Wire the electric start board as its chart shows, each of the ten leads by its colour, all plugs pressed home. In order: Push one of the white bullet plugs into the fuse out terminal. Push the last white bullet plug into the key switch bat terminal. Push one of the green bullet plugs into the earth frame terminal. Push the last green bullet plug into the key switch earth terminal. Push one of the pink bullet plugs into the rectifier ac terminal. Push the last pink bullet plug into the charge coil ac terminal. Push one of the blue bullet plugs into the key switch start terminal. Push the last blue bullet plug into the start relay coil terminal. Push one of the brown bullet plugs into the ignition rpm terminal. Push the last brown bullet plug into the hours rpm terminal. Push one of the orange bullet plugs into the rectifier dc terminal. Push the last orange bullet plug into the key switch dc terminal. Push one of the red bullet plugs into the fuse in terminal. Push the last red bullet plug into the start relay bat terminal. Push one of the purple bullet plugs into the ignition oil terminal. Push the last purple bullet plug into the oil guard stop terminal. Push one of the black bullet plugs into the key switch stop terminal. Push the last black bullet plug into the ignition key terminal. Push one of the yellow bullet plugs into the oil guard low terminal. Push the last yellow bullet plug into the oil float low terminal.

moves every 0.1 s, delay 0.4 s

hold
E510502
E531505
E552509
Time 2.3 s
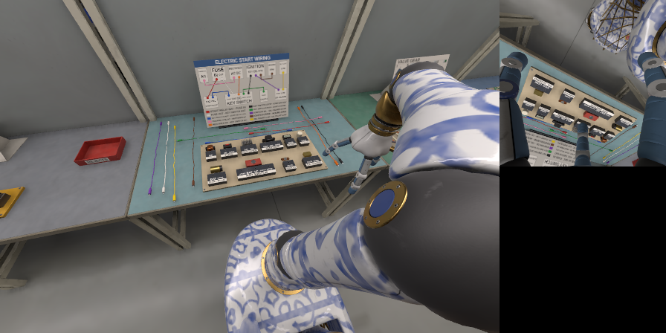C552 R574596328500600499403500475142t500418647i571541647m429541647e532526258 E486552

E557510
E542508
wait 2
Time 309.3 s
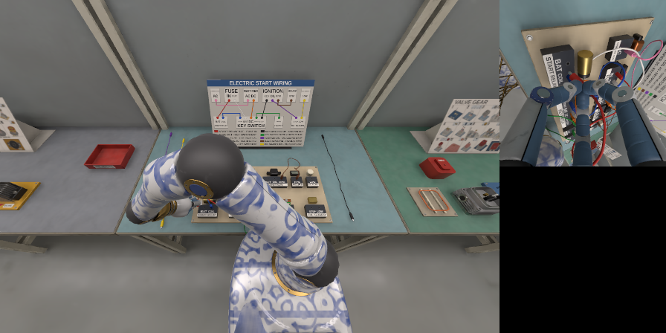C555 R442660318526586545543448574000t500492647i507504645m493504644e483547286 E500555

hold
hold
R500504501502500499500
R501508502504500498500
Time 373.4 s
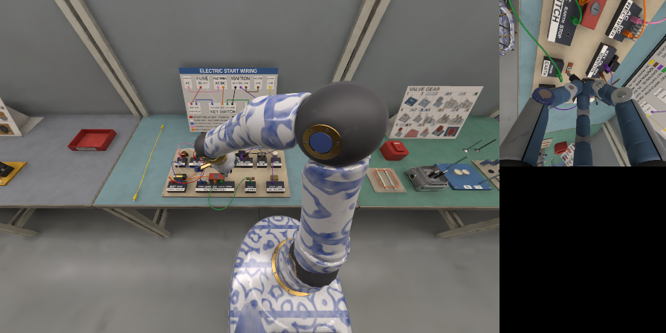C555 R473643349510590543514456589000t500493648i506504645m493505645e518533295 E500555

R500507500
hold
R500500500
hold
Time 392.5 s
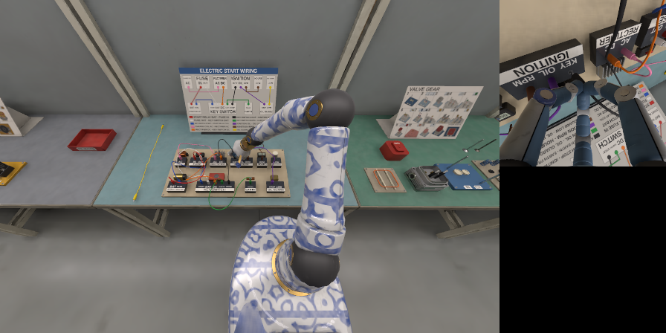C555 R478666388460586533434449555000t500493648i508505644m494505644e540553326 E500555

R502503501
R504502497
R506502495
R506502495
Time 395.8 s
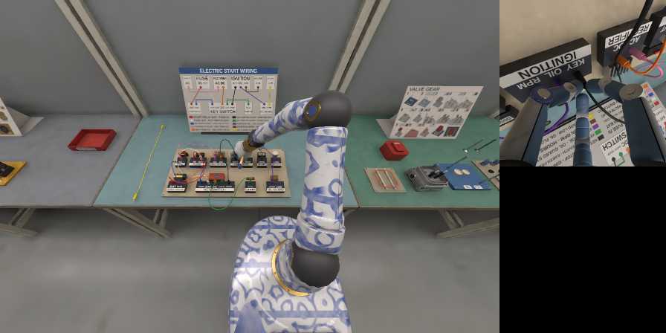C555 R480669389461586533435448555011t500492647i515508644m486508644e540554327 E500555

hold
hold
R501497499
R502493498
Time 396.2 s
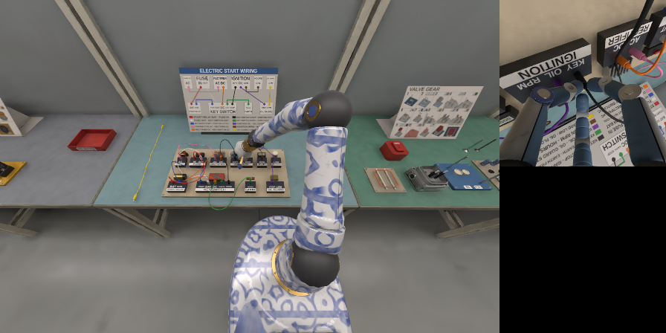C555 R480669389461586533435448555008t500492647i513507646m488507646e540554327 E500555

R503487496
R503481493499500500500
R497476485495502499500
R490475477489504498500
R482480473480507496500
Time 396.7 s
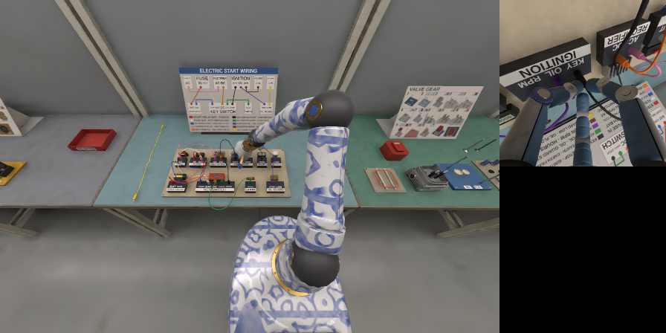C555 R480667388461586533435448555007t500492647i512507646m488507646e542552325 E500555

R477485473473509494500
R475489474470511492500
R475490475470512491500
R477491475473511491500
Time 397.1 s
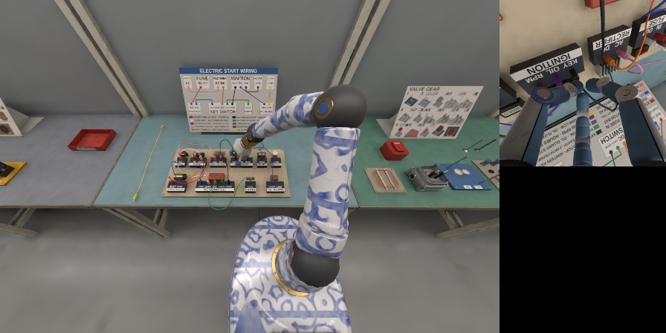C555 R478657381464590525436456563007t500492647i512507646m488507646e540546320 E500555

R479492477477509491500
R484494482484506493500
R489496488491503496500
R495498494496501499500
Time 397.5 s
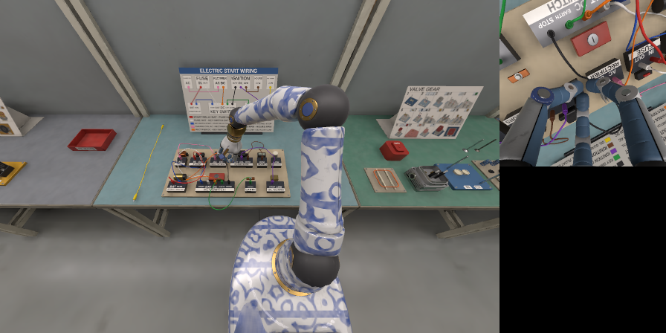C555 R469652369476597491446495584007t500492647i512507646m488507646e530550324 E500555

R498499498
hold
hold
hold
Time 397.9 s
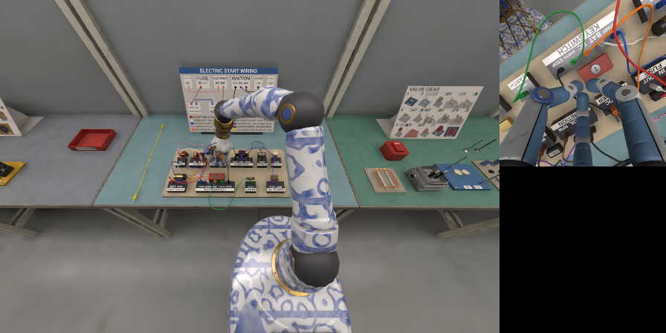C555 R463650361483595473453516587007t500492647i512507646m488507646e524554326 E500555

B502505500
B505514500
B509525500
B513534500
B516543500
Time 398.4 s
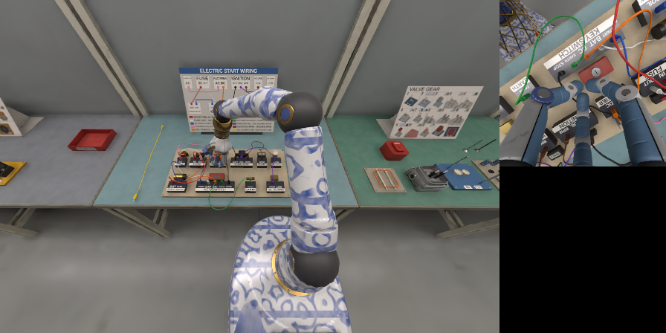C555 R463650361483595473453516587007t500492647i512507646m488507646e524554326 E500555

B518550500
B521557500
B522561500
B523562500
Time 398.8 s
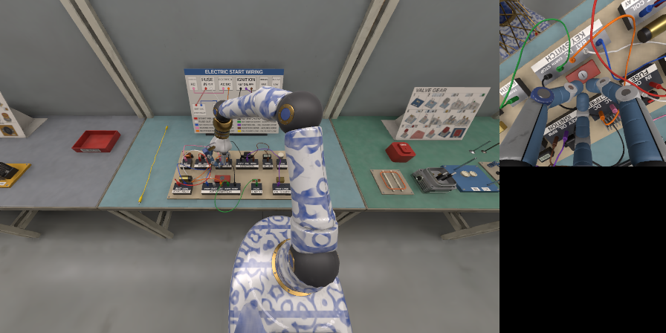C555 R463650361483595473453516587007t500492647i512507646m488507646e524554326 E500555

B523563500
B523564500
B522560501
B521556501
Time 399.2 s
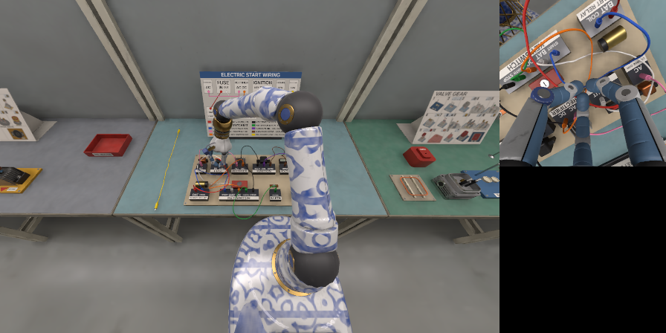C555 R463650361483595473453516587007t500492647i512507646m488507646e521554327 E500555

B518548500
B515541500
B512532500
B508523500
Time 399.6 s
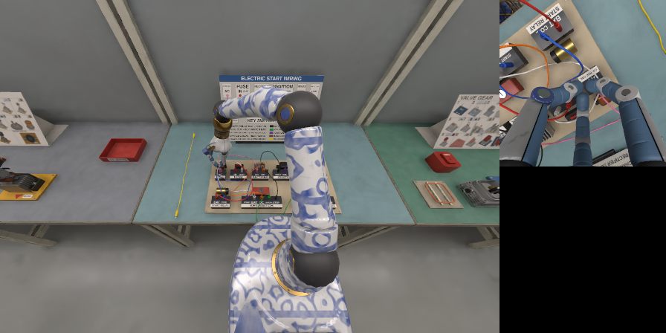C555 R463650361483595473453516587007t500492647i512507646m488507646e525554326 E500555

B504511500
hold
hold
hold
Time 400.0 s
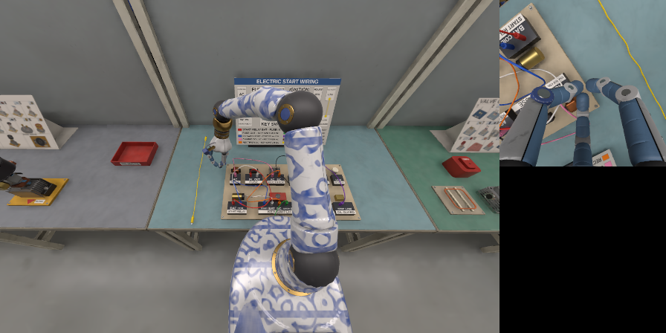C555 R463650361483595473453516587007t500492647i512507646m488507646e524554326 E500555

hold
hold
R500500499
R496502494
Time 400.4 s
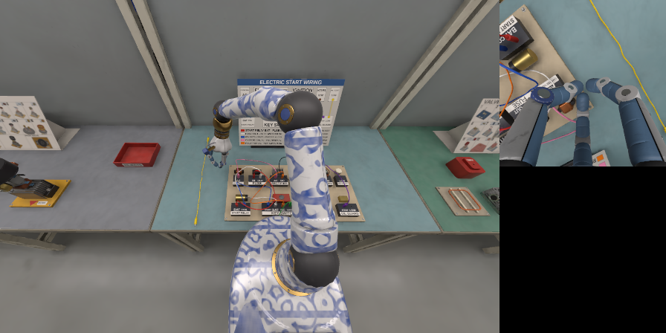C555 R463650361483595473453516587007t500492647i512507646m488507646e524554326 E500555

R491506487498501499500
R482511477492503496500
R475516468486506493500
R470519462481508489500
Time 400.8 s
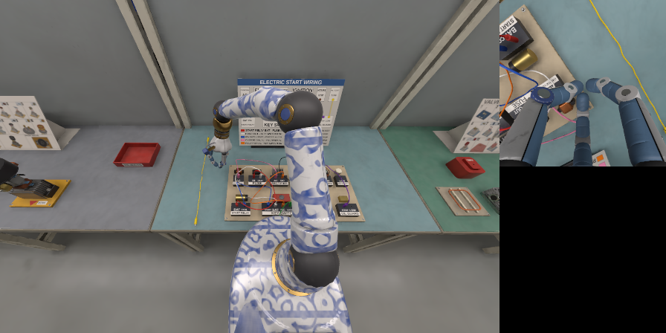C555 R463650361483595473453516587007t500492647i512507646m488507646e524554326 E500555

R469521459478509486500
R468522459476510485500
R469522459476510484500
R469524459478508484500
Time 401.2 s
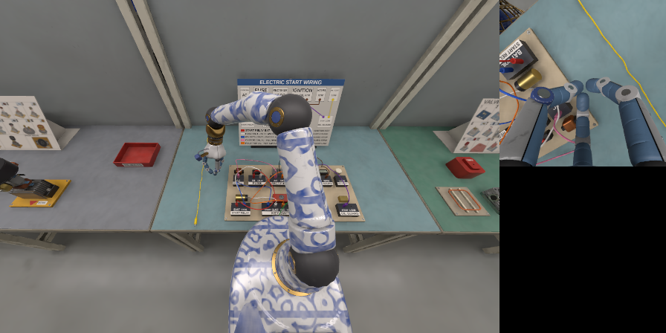C555 R454655349488591460460532586007t500492647i512507646m488507646e514561329 E500555

R471526461481506486500
R480529472488504491500
R489529485494502496500
R496521493
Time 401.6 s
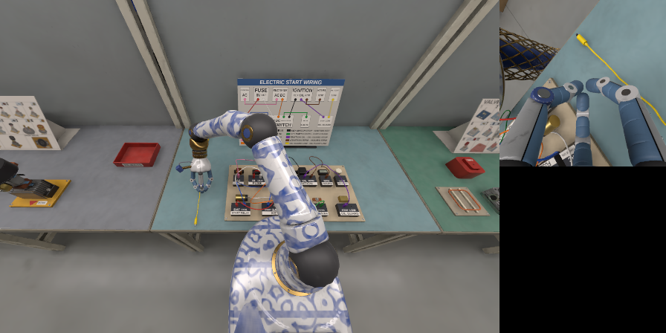C555 R441664331501574432483567572007t500492647i512507646m488507646e497581333 E500555

R499512498
R500505500
hold
hold
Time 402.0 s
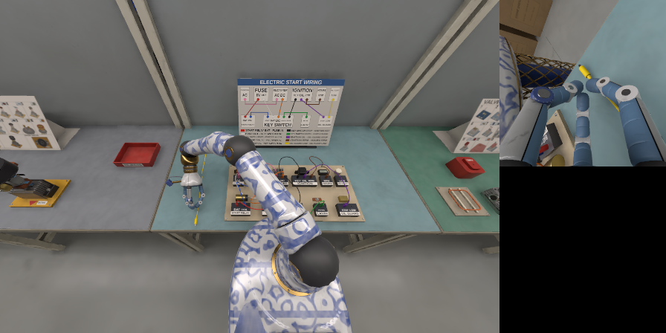C555 R434675320506561421496579561007t500492647i512507646m488507646e489595332 E500555

hold
hold
hold
hold
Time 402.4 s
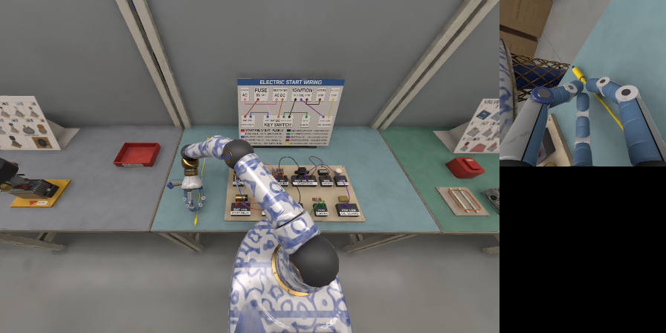C555 R434678320505562421495579561007t500492647i512507646m488507646e489596332 E500555

R499499501
hold
R500500500
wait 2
R501500498
R502501496501500500500
R503503492504500500500
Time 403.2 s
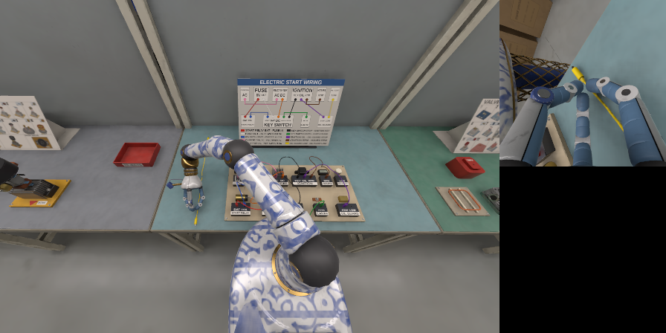C555 R434678320505562421495579561007t500492647i512507646m488507646e489596332 E500555

R504504488507501500500
R505505485508501500500
R506506485509501500500
R505507487507501500500
R504508489504501500500
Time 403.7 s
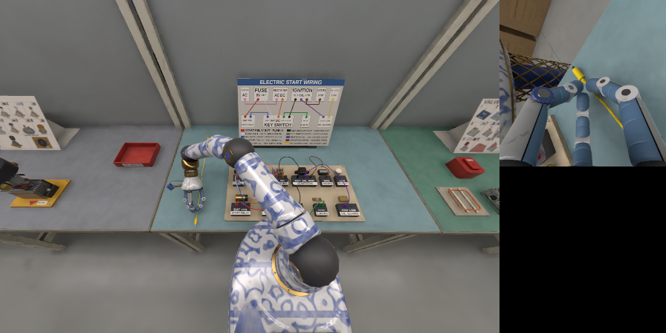C555 R435679317505565424495576564007t500492647i512507646m488507646e490591332 E500555

R503509493502500500500
R502508496
R501505498
R501505498i501502502m499502502
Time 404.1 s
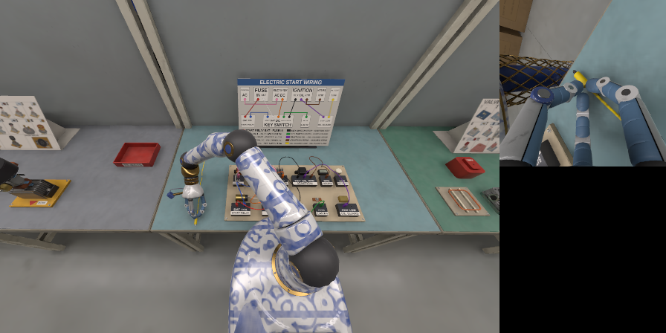C555 R437682312504572431496569572007t500492647i512507646m488507646e491584330 E500555

Ri501504502m499503503
Rt500502499i501506502m498505503
Rt500503499i502508502m497507503
Rt500504499i502510503m495509503
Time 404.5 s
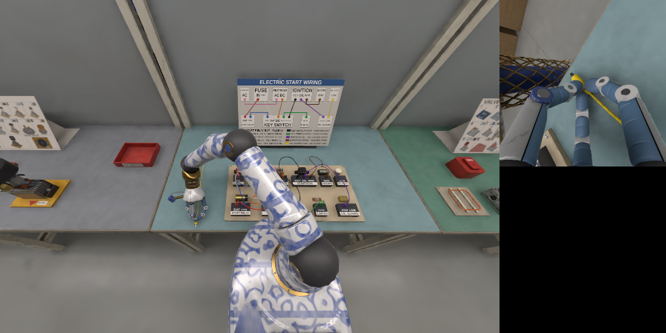C555 R437684311504573432496568573006t500491647i511505646m489505646e491584330 E500555

Rt500505499i492501499m508500498
Ri482494490m516494490
hold
Rt500504498i485495490m513495492
Rt500505497i486496491m512496493
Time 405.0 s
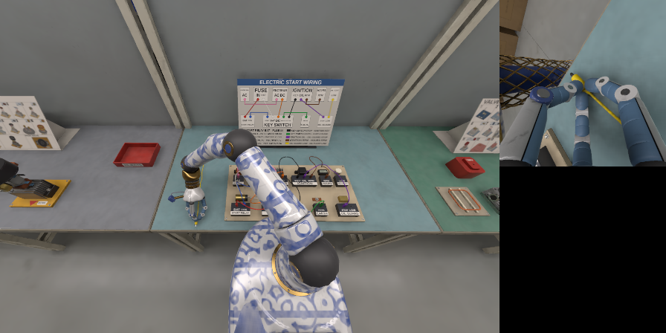C555 R437684311504573432496568573006t500492647i511506646m489505646e491584330 E500555

Rt500505496
Rt500506496i486496492m511496493
hold
hold
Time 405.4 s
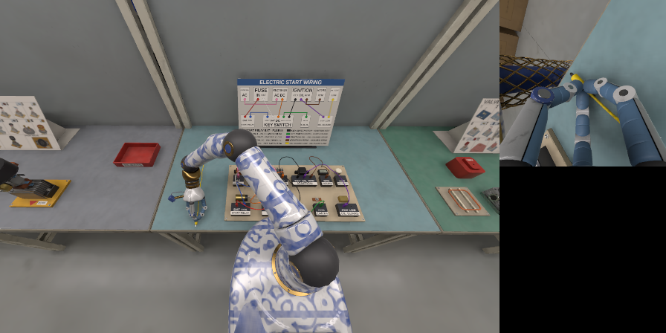C555 R437684311504573432496568573002t500491647i509504645m493504645e491584330 E500555

hold
R500502498
R500499498
R500494498
R500487499t500501501
R500479503502501500500t500501502e507484498
R500473505504502499500t500501502e508478496
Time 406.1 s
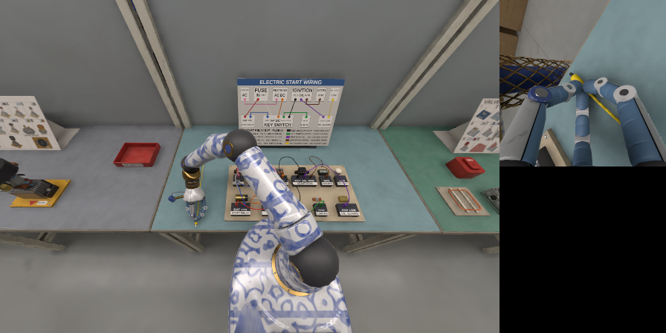C555 R437684311504573432496568573002t500491646i509504645m492504644e491584330 E500555

R500469508506504498500t500503501
R500465509507505498500t500504499
R500460509509506498500t500504497
R499455510510506498500
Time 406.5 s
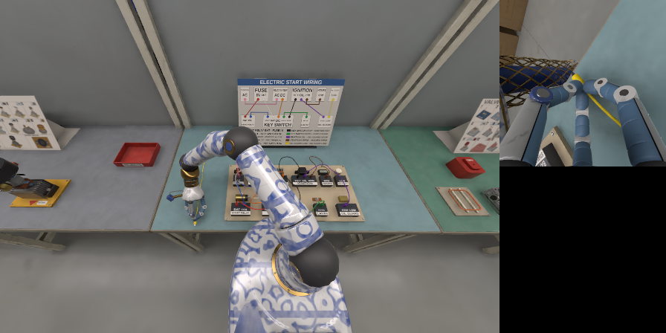C555 R437677311504575434497567575002t500491648i509504645m492504645e493577329 E500555

R498450512512508498500
R499445515515510498500
R499443516517512498500
R498441517519514499500
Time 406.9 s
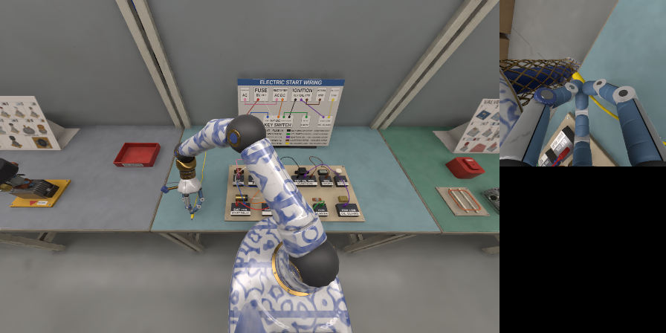C555 R437662315501582443505557582000t500492648i507504644m492503644e497562322 E500555

R497442519521515500500
R497442519522516500500
R497444519522516501500
R496444519522517503500
